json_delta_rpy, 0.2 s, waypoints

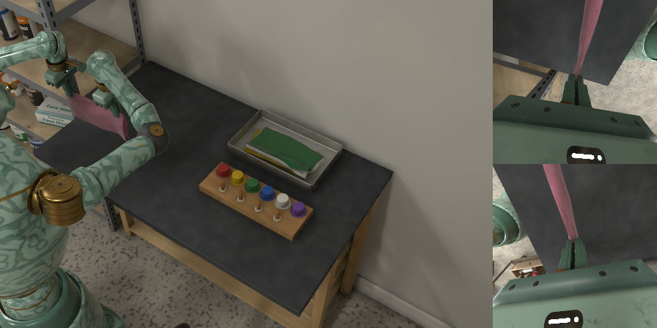R 519 -51 197, 8 0 -100, 100 -6 8, 4. L 527 148 198, 8 -1 -100, -100 6 -8, 3. Base. Camera -451 -1024 1413, 59 30 -75, 46 -89 0

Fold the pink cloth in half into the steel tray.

{"right": {"position": {"x": 8.6, "y": -14.7, "z": 6.9}, "rotation": {"roll": -0.4, "pitch": -2.1, "yaw": 2.3}, "grip": 0.06}, "left": {"position": {"x": 0.2, "y": -13.9, "z": 6.2}, "rotation": {"roll": -0.1, "pitch": -2.0, "yaw": 2.1}, "grip": 0.05}, "base": {"forward": -0.1, "left": 0.1, "turn_left": 0.0}}
